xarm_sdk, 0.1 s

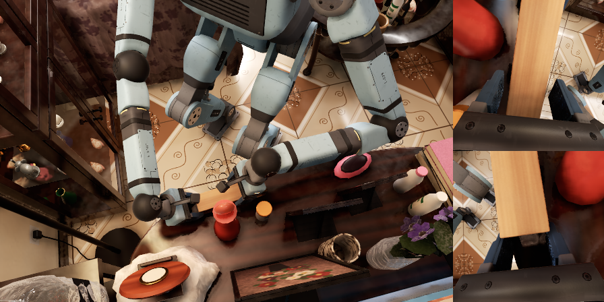R 598 185 24, -48 43 -76, 66 75 0, 50. L 492 277 63, 32 -28 -91, -66 -75 0, 68. Camera 754 428 1012, -34 -24 -91, -52 85 -3
right.set_servo_cartesian([597.5, 184.8, 24.4, 179.7, -40.2, 139.2])
right.set_gripper_position(449)
left.set_servo_cartesian([492.1, 277.3, 63.2, 179.9, -24.9, -41.0])
left.set_gripper_position(615)

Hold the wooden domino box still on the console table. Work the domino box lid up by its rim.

right.set_servo_cartesian([597.4, 184.9, 24.4, 179.7, -40.2, 139.2])
right.set_gripper_position(358)
left.set_servo_cartesian([492.1, 277.3, 63.5, 179.9, -24.9, -41.0])
left.set_gripper_position(253)
